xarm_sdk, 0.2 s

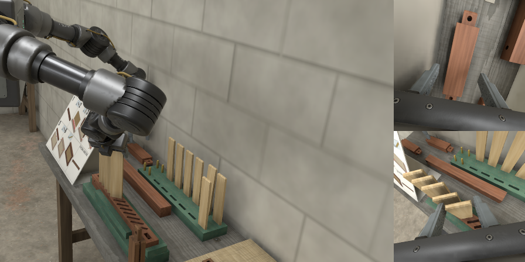R 404 -64 247, 37 60 -71, 85 -52 0, 52. L 583 417 87, 3 -17 -98, -97 -23 1, 72. Base. Camera 214 -1238 790, 34 87 -35, 94 -33 10
right.set_servo_cartesian([404.3, -64.5, 246.5, 179.6, -44.9, 59.0])
right.set_gripper_position(400)
left.set_servo_cartesian([582.5, 417.1, 87.2, 179.6, -10.0, -76.5])
left.set_gripper_position(556)
base.move(0.0, 0.0, 0.0)

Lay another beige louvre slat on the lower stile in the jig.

right.set_servo_cartesian([403.9, -64.6, 249.2, 179.6, -44.8, 59.0])
left.set_servo_cartesian([582.4, 417.3, 87.4, 179.7, -10.0, -76.5])
